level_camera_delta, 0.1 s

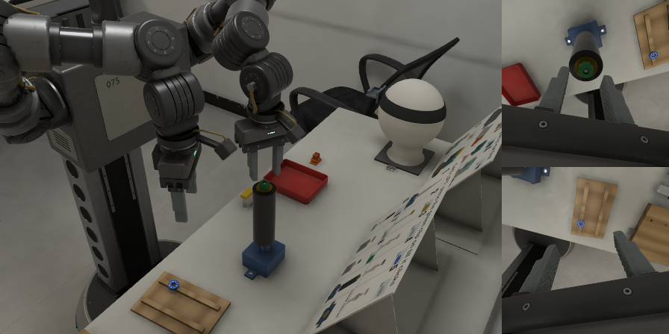R -122 559 640, 0 100 0, -11 0 -99, 68. L 23 583 758, 0 100 0, -92 0 -40, 40. Base. Camera 856, -1 60 80, 100 1 0

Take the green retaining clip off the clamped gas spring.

R500500500 L498523499500500500500 B500500500
